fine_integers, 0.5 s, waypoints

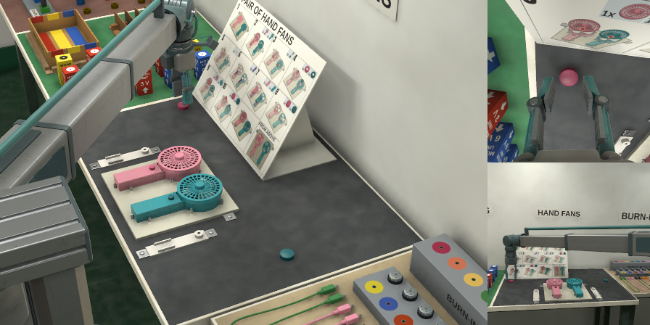R 849 -626 38, 0 0 -100, -98 -18 0, 38. Camera -844 -40 1084, 75 -33 -58, -41 -91 -1
84945,-62575,3848,24091,-20160,-26,3767

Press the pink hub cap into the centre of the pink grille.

85006,-62505,1945,24091,-20161,-24,3767
